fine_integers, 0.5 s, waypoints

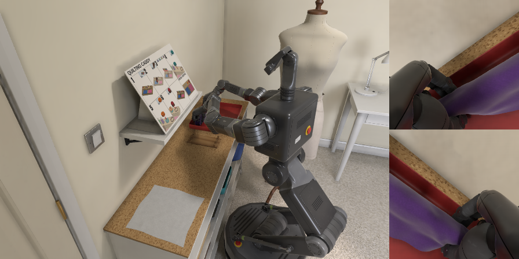R 730 -244 30, 3 2 -100, 88 47 4, 9, tips 15 29 124, 25 54 126, 6 52 126, -10 41 65, -21 39 59. L 640 -50 29, 3 2 -100, -88 -47 -4, 12, tips 15 -27 124, 24 -53 126, 6 -55 125, -10 -41 65, -21 -39 59. Base. Camera -437 1030 961, 60 -58 -55, -71 -71 -3
72994,-24373,3009,16141,26753,554,922,1518,2862,12440,2463,5363,12614,598,5204,12551,-998,4055,6502,-2134,3950,5850,64038,-5040,2900,-26652,15954,-304,1179,1476,-2700,12440,2395,-5264,12557,605,-5494,12464,-999,-4055,6477,-2137,-3916,5879,0,0,0

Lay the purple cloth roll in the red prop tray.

71120,-25275,1762,16216,26921,42,24,1546,3057,12387,2358,5124,12561,594,5256,12553,-1002,4052,6470,-2067,3954,5786,62146,-5966,1760,-26912,16235,13,804,1490,-3002,12403,2325,-4998,12453,601,-5414,12413,-1000,-4047,6486,-2061,-3926,5804,5,1,0
